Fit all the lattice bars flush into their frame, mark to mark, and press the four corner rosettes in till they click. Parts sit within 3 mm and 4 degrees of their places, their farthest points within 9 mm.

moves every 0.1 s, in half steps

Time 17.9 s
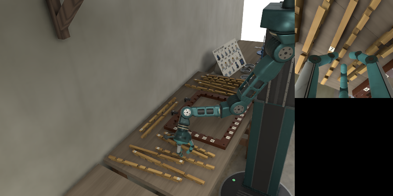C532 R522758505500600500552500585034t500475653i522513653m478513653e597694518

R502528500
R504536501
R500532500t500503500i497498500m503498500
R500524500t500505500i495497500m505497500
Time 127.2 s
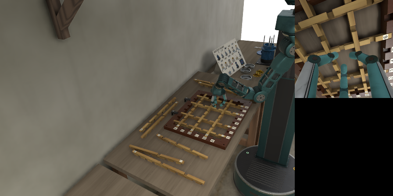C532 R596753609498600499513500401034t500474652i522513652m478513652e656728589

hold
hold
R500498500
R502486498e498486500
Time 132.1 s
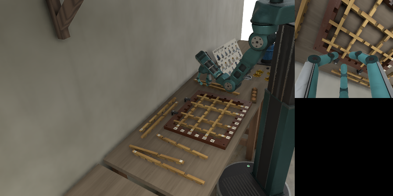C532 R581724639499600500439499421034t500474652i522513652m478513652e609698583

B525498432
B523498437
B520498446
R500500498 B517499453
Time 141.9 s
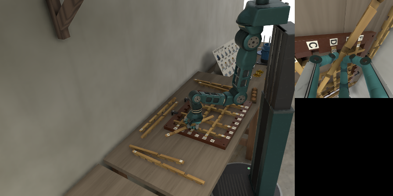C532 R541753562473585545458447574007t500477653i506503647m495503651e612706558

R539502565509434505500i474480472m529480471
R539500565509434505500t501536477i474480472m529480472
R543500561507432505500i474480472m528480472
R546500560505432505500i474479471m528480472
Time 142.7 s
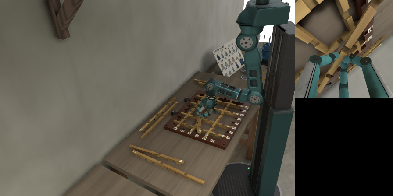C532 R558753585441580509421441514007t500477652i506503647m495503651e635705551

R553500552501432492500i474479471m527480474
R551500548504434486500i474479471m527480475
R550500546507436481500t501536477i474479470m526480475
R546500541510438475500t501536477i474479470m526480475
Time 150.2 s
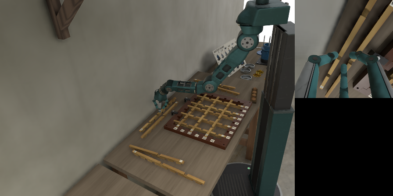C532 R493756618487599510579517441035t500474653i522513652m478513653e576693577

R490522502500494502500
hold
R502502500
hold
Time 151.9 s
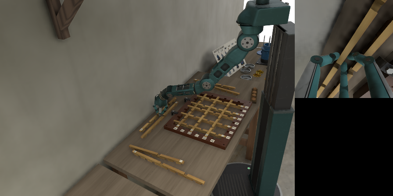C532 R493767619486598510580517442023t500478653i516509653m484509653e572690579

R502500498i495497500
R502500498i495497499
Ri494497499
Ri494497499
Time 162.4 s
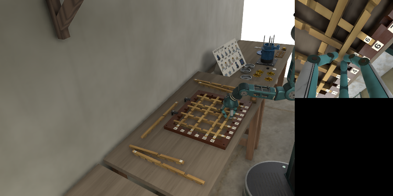C532 R610761580498600498581500441012t500474652i507504651m492505647e689707556

R510484489495500493500t500495500i513507501m490506504
R510496489495500493500t500497501i514508501m489506504
R507504491497500493500t500501501m492505503
R505512495t500503501
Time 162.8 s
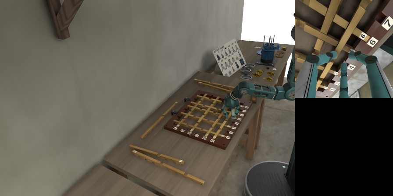C532 R612760578503600496581495441034t500471653i521512652m480511652e689707556

R502516498t500504500m497502501
R500518498498500500500
R502518498
R505518497
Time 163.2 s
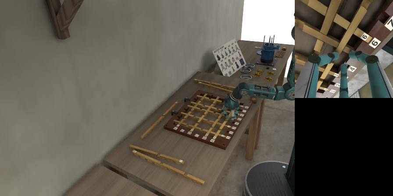C532 R611762578502600496581496441033t500475652i522513652m478512652e688706556

Rt500499501
hold
Rt500498501
Rt500498502i501501500
R505510497t500497502
R505504497i501501501
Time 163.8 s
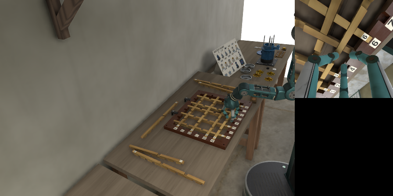C532 R611762578502600496581497441034t500475652i522513652m478513652e689706556

R505490497t500497502
R504476499
R502464516500508500500
R504460539500518500500t500501499
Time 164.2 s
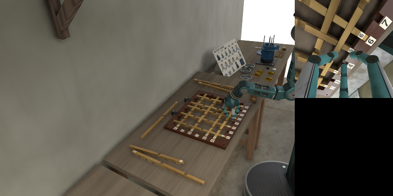C532 R612757579503600495580495440036t500472654i523513653m478513652e688707556

R508468568500532500500t500502499
R510482593502544500500
R514496609504550501500
R515500618504554499500i499500500
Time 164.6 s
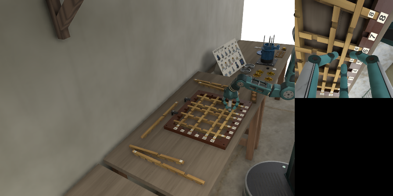C532 R614753596501600495560496420035t500474653i523513653m478513652e684706558

R514500621504556499500
R514500621504556499500
R515500618504554499500
R513500613504552499500
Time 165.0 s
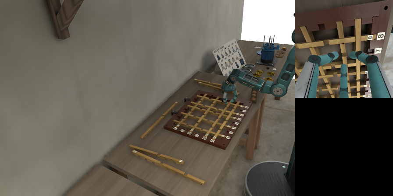C532 R617753621500600497525497403035t500474653i522513653m478513652e674704567

R513500603504548501500
R511500591504542499500
R508500570504532499500
R506498554504524499500
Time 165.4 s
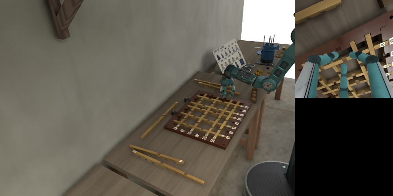C532 R619753640500600499495499400035t500474653i522513653m478513652e666700578

R505498533502516500500
hold
hold
hold
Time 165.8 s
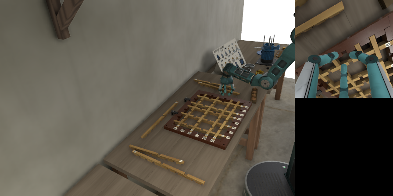C532 R620753644500600499488499401035t500474653i522513653m478513652e665699580

hold
B500500493
B500500477
B500500458
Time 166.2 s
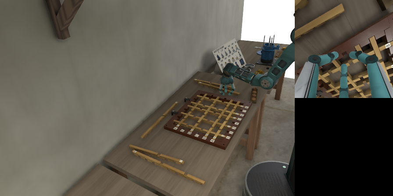C532 R622753646500600500486500401035t500474653i522513653m478513652e665699581

R502502502 B500500447
B500500449
R502500502 B500500463
B501500483
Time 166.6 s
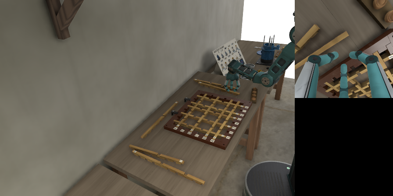C532 R635753657500600499473499404035t500474653i522513653m478513652e669699587

R498498498 B507500493
R497500495 B518500490
R494502497500500498500 B531499479
R493504503 B543499470
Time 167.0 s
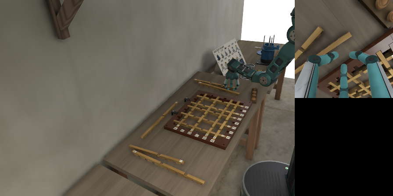C532 R634753661499600500469500405035t500474653i522513653m478513652e664699590

B553498463
B561498458
B566497454
B568497453
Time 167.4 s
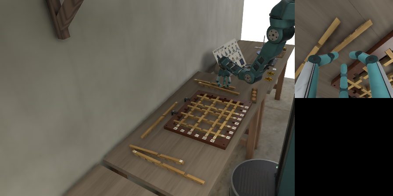C532 R623753677500600500458500409035t500474653i522513653m478513652e646699603

R502500500 B568497452
B565497455
B561498458
B554498463
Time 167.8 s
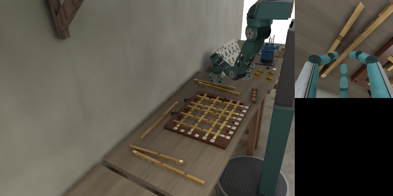C532 R614753696500600499447500415035t500474653i522513653m478513652e628699620

B544498469
B533499476
B520499487
R503496496
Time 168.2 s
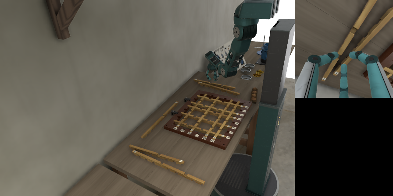C532 R611754707500600499441500419035t500474653i522513653m478513652e619699630

hold
hold
hold
hold
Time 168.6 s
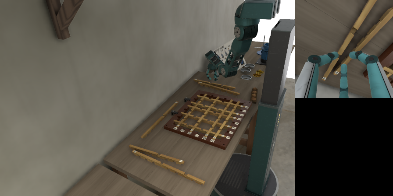C532 R611753707500600500441500420035t500474653i522513653m478513652e618699630

hold
hold
hold
hold
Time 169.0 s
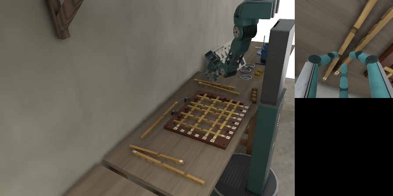C532 R611753707500600500441500420035t500474653i522513653m478513652e618699630

R502508498 B500500500
R504518501
R504526501
R502524500
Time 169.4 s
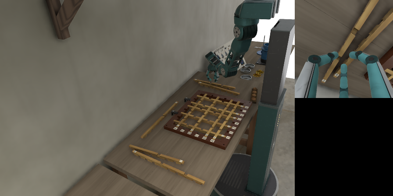C532 R611756707500600499441500420035t500474653i522513653m478513652e619699630

R500516500
hold
hold
hold
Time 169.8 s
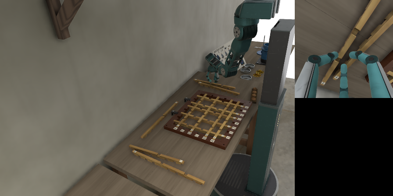C532 R611758707500600500441500420035t500474653i522513653m478513652e619699630

R500500500
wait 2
R500514500
R498528502
R498534502
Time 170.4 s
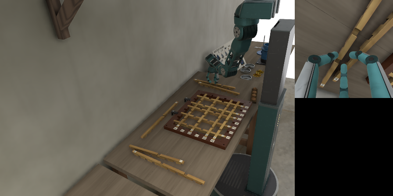C532 R611761707500600499441500420035t500474653i522513653m478513652e619699630

R498530502t500503500i497498500m502499501
R500524500t500506500i495497500m504498501
R500516500i495497500m504497500
Rt500506500i495497500m506497500
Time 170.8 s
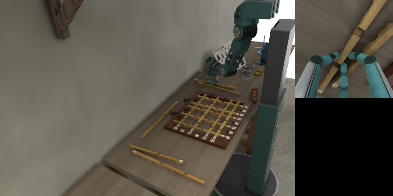C532 R611766707500600499441500420026t500479653i519511653m481511653e618699631

Rt500506500i495497500m506497500
R498500498t500500499i494497499m501499499
Rt500508496i490494495m509495495
Rt500522488i476486483m524486483
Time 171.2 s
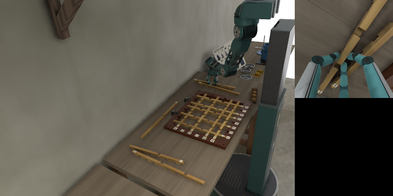C532 R611766707500600500441500420020t500479653i514508653m485509652e618699630

R498500500t500533480i466480471m535480472
Rt500537476i467481471m532481472
R498498498t500538476i473484476m527484477
Ri476484478m524484479
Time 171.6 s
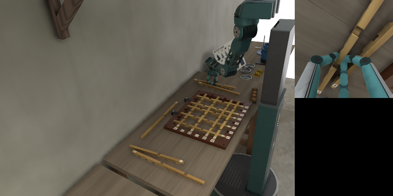C532 R611766707500600500441500420008t500477653i506504648m494504648e618699630

Rt500539475i476484478m523484479
R500500500i477483478m523483479
Ri477483479m522483479
R500496500i478482479m522482480
R500482500i478482479m521482480
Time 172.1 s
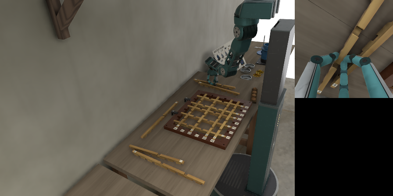C532 R611766707500600500441500420008t500477653i506504648m494504648e618699630

R500462498500502500500i479481479m521481480
R495444491498508502500t500539474i479481479m521481480
R489436478493516507500t500540474i480480480m520481480
R480454459483530516500i480480479m520480480
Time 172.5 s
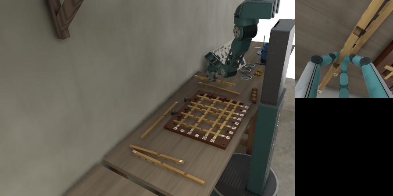C532 R609755704497600497434495425008t500477653i506504648m494504648e618699629

R473476439476544523500t500540473i480480480m519480480
R468492428475554529500i481480480m519480481
R467498424477558531500i482480481m518480481
R463502422481558532500i482479481m518480482
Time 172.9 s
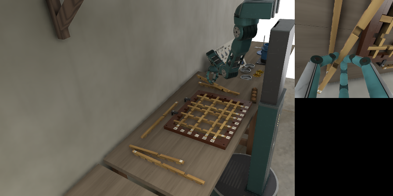C532 R602753689473596487415470456008t500477653i506504648m494504648e620700627

R460502419485560530500t500540472i483479481m517479482
R458502417490562529500i483479482m517479482
R456502414494564527500i484479482m516479483
R453502412498564524500t500541472i484479483m515479483
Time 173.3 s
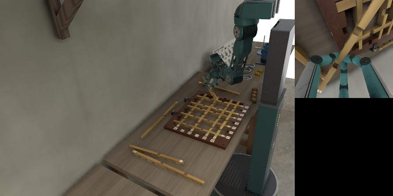C532 R593753672451587499413451497008t500477653i506504648m494504648e623705613

R451502412501564520500i485479483m515479483
R451500410502566516500i485478483m514478484
R451500408502568512500i486478484m514478484
R453500408501566508500t500541471i486478484m513478484
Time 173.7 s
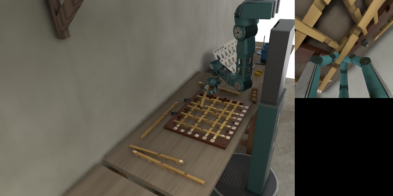C532 R582753654449582525425443534008t500478653i506504648m494504648e630706592

R455500408501566506500i487478484m513478485
R461500409500564502500i487478485m512478485
R463500407498564500500i488477485m512478485
R466500406496562499500i488477485m512478485
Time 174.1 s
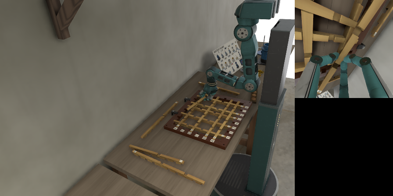C532 R575753636465582545448443564008t500478653i506504648m494504648e642705587

R466500404492562499500i488477485m512478486
R469500400486564496500t500541470i488478485m512478485
R471500398483566495500i488478485m512478485
R473500399477564494500i488478485m512478485
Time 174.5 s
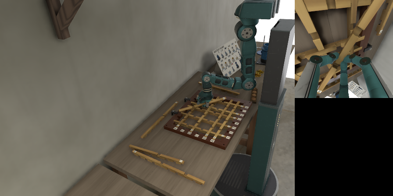C532 R571753615490587549481450585008t500478653i506504648m494504648e639706595

R475500399472562498500i488478485m512478485
R476500403467560501500i488478486m511478486
R478498408465560505500i488478486m511478486
R477498414463558506500i488478486m511478486
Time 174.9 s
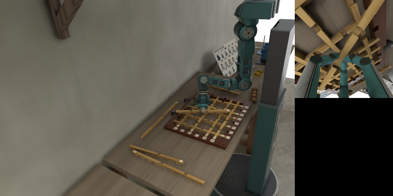C532 R567753595506595529519470593008t500478652i506504648m494504648e632706596

R478498418460556512500i489478485m511478486
R479502426463550515500i489478485m511478486
R483506437467544515500i489478486m511478486
R487518452476534514500i489478486m511478486
